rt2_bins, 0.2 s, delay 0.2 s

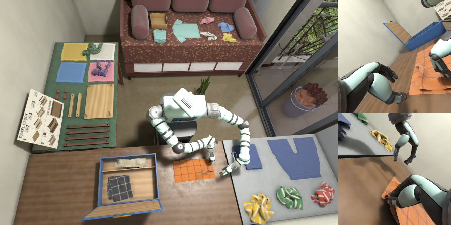R 424 230 29, 18 2 -98, 98 9 18, 0, tips 11 33 105, 15 43 105, 4 41 105. L 528 289 86, 10 -42 -90, -60 70 -39, 37, tips 13 -14 104, 18 -64 105, 4 -64 105. Base. Camera 722 -301 1580, -44 13 -89, 11 99 9

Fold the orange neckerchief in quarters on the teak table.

0 128 128 128 128 128 128 255 128 128 128 128 128 128 128 128 128 128 128 128 128 128 128 139 128 128 128 128 128 128 128 128 128 128 128 128
